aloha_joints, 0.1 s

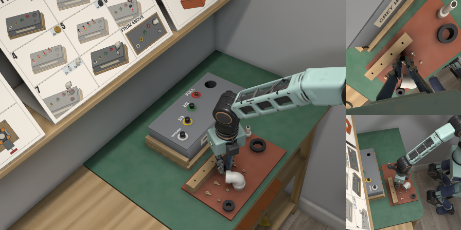R joints -37 28 -4 99 -2 49 44, 469 272 845, 9 -2 -100, -16 -99 0, 14. Torso joints 229. Base. Camera -160 704 1871, 64 -28 -71, -49 -87 -10
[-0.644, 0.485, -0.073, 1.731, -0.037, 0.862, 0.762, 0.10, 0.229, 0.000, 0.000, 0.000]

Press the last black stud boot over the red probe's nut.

[-0.570, 0.438, -0.047, 1.763, -0.040, 0.868, 0.592, 0.00, 0.229, 0.000, 0.000, 0.000]
